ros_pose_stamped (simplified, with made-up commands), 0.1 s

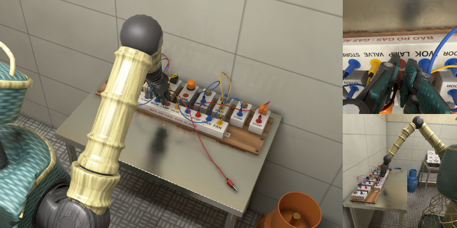R 815 -75 957, 32 -11 -94, 31 95 0, 12. Base. Camera -319 -665 2198, 62 30 -72, 47 -88 4
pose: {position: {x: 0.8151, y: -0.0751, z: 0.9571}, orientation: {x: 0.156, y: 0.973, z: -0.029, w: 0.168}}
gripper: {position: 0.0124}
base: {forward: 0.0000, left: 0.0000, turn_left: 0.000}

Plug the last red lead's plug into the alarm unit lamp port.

pose: {position: {x: 0.8146, y: -0.0752, z: 0.9417}, orientation: {x: 0.156, y: 0.973, z: -0.030, w: 0.168}}
gripper: {position: 0.0000}
